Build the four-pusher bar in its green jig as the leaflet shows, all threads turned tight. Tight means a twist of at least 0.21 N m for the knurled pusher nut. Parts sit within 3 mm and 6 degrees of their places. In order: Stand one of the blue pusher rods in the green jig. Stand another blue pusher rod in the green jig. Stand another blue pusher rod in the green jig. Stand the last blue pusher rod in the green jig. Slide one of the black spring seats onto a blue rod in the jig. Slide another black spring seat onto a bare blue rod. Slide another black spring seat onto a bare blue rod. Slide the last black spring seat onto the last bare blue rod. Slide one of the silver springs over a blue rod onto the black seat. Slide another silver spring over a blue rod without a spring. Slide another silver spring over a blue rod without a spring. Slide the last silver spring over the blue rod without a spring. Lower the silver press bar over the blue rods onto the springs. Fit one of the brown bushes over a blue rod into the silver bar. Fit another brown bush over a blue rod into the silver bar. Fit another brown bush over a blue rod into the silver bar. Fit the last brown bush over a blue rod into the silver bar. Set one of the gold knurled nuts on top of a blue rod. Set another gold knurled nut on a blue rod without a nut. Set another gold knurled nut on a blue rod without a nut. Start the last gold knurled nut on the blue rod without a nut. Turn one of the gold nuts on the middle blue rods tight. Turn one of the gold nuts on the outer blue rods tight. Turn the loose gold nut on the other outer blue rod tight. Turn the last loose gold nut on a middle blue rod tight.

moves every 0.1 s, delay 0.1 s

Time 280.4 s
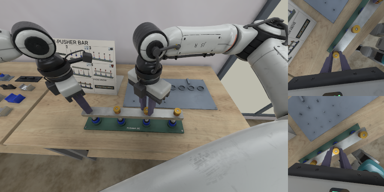C550 R499591311500600500558500419027e572529328 L438590313500600500551500414027e385518260 E480550

R499502500500556500500 L499501501500556501500
R499502500500556500500 L499501501500555500500e499504500
R499502500500556500500 L499501501500555500500
R500501500500556500500 L499501501500556500500
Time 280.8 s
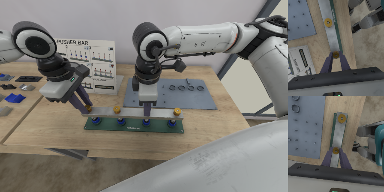C550 R499590311500600500478500402027e572528328 L438590313500600500470500405027e385519260 E480550

R500501500500552500500 L499501501500553500500e499504500
R500501500500533500500 L499501501501533500500
L500501500500512500500
R500500500500503500500
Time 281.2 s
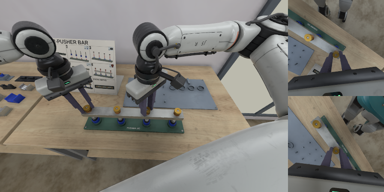C550 R499590311500600500427500432028e572527327 L438590313500600501421500439028e384521260 E480550

L500501500500500500500
hold
R500500500500504500500 L500501500500503500500
R500500500500522500500 L500501500500522500500
